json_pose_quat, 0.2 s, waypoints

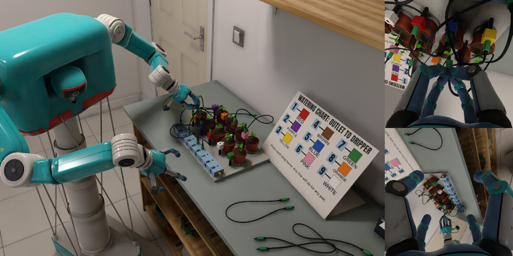R 565 -38 249, 13 64 -76, -99 6 -12, 100, tips 0 -57 124, 57 0 123, 0 57 123, -57 0 123. L 341 422 165, 50 47 -73, -74 -21 -64, 1, tips 0 5 118, 5 0 118, 0 -9 121, -9 0 121. Base. Camera 1094 -652 1003, -47 66 -59, 81 58 0
{"right": {"position": [0.565, -0.038, 0.249], "rotation": [0.287, -0.658, 0.669, 0.192], "gripper": 0.100, "thumb": [0.000, -0.057, 0.124], "index": [0.057, 0.000, 0.123], "middle": [0.000, 0.057, 0.123], "ring": [-0.057, 0.000, 0.123]}, "left": {"position": [0.341, 0.422, 0.165], "rotation": [0.361, -0.773, 0.515, -0.085], "gripper": 0.001, "thumb": [0.000, 0.005, 0.118], "index": [0.005, 0.000, 0.118], "middle": [0.000, -0.009, 0.121], "ring": [-0.009, 0.000, 0.121]}, "base": [0.000, 0.000, 0.000]}

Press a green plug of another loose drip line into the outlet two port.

{"right": {"position": [0.565, -0.039, 0.249], "rotation": [0.287, -0.658, 0.670, 0.192], "gripper": 0.101}, "left": {"position": [0.313, 0.390, 0.130], "rotation": [0.396, -0.712, 0.580, -0.001], "gripper": 0.000, "thumb": [0.000, -0.006, 0.110], "index": [-0.014, 0.000, 0.105], "middle": [0.000, 0.015, 0.102], "ring": [0.015, 0.000, 0.102]}, "base": [0.000, 0.000, 0.001]}
